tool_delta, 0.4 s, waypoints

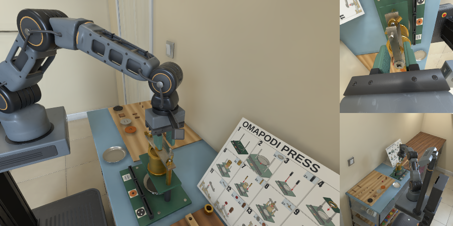R -1 327 410, 0 100 -1, -88 0 -48, 30. Base. Camera 557, 2 49 87, 100 -5 0

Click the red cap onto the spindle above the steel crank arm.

R494498454500499501504 B500500500
